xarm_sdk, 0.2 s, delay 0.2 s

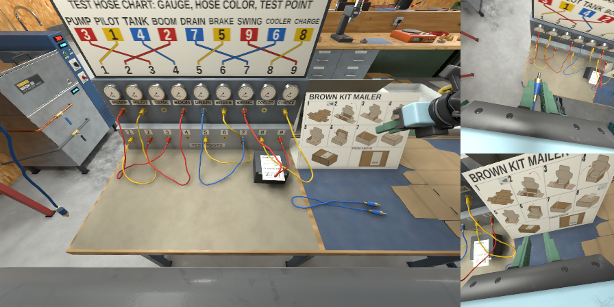R 504 -439 262, 57 0 -82, 0 -100 0, 27. L 454 399 602, 27 1 -96, 1 -100 -1, 14. Base. Head 0 47. Camera 141 0 551, 68 0 -73, 0 -100 0
right.set_servo_cartesian([504.2, -438.7, 262.3, -179.9, -35.0, 0.2])
right.set_gripper_position(205)
left.set_servo_cartesian([454.4, 398.8, 602.5, -179.5, -15.4, 0.4])
left.set_gripper_position(105)
base.move(0.0, 0.0, 0.0)
head.move(0.0, 46.9)

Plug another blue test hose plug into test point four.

left.set_servo_cartesian([454.3, 398.7, 602.6, -179.5, -15.3, 0.4])
left.set_gripper_position(0)
base.move(0.2, 0.0, 0.0)
